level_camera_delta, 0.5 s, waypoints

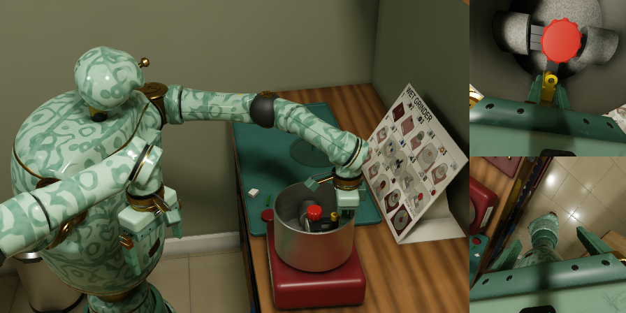R -196 763 801, 1 100 0, -60 0 -80, 110. L 211 918 1030, 0 100 0, 5 0 100, 21. Base. Camera 1091, -3 57 82, 100 6 0

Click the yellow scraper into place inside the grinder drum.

R502500499500500500500 L501500500500500500491 B500500500
